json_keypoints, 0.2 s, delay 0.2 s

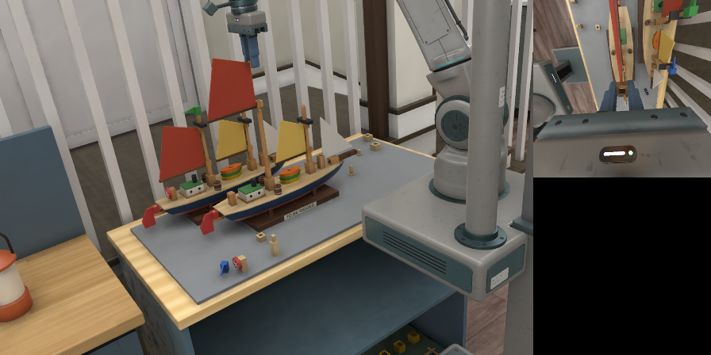R 525 224 434, 0 -1 -100, 100 0 0, 16. Base. Camera -566 868 703, 78 -46 -42, -55 -82 -13
{"arm": {"points": [524.6, 224.5, 554.0, 506.9, 223.6, 434.0, 543.4, 223.5, 434.1]}, "base": [0.0, 0.0, 0.000]}

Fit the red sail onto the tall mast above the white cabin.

{"arm": {"points": [524.8, 225.1, 538.7, 515.2, 224.3, 418.7, 535.5, 224.3, 418.8]}}
